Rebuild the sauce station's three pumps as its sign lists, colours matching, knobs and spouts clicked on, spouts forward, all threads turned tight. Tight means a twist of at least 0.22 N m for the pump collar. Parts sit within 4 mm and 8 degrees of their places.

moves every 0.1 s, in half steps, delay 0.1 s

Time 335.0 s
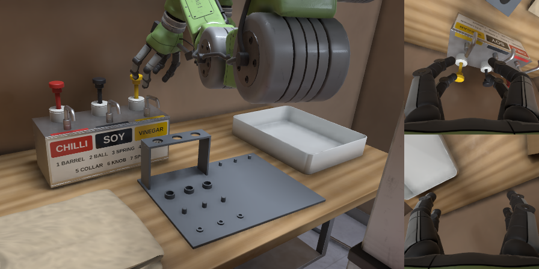C523 R519558557500600500402500479126t518426647i518574647m482574647r482426647e560484492 L471555480464589528443503418059t519538647i518462647m482463647r482538647e514524392

hold
hold
hold
hold
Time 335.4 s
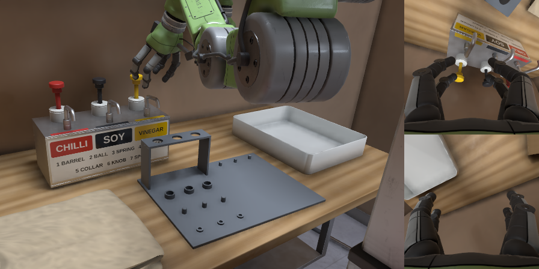C523 R519558557500600500402500479126t518426647i518574647m482574647r482426647e560484492 L471555479464589528443503418059t519538647i518462647m482463647r482538647e514524392

hold
hold
hold
hold
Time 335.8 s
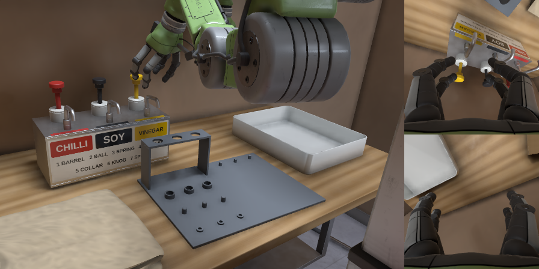C523 R519558557500600500402500479126t518426647i518574647m482574647r482426647e560484492 L471555480464589528443503418059t519538647i518462647m482462647r482538647e514524392

hold
